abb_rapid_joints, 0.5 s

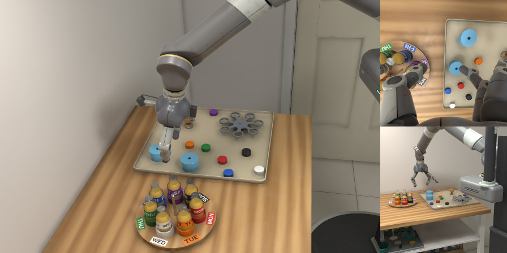R joints -24 52 -23 80 3 51 91, 743 79 135, 15 -9 -98, -27 -96 5, 77, tips 0 -51 176, 30 123 159, 0 49 178, -30 124 157. Torso joints 881. Camera 649 1055 864, 3 -82 -57, -100 2 -8
MoveAbsJ [-23.9,52.1,-23.0,79.7,2.9,51.1,91.5], vmax, fine, tool0;
g_MoveTo 77.2;
Set_thumb [0.0,-51.3,176.0];
Set_index [30.3,122.8,158.7];
Set_middle [0.0,49.2,178.3];
Set_ring [-30.3,124.1,157.0];
Set_torso [881.4];

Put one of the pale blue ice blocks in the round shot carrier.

MoveAbsJ [-10.1,57.9,-16.7,72.7,2.4,48.7,75.4], vmax, fine, tool0;
g_MoveTo 78.0;
Set_thumb [0.0,-52.6,175.9];
Set_index [30.3,125.8,155.7];
Set_middle [0.0,49.6,178.3];
Set_ring [-30.3,123.8,157.4];
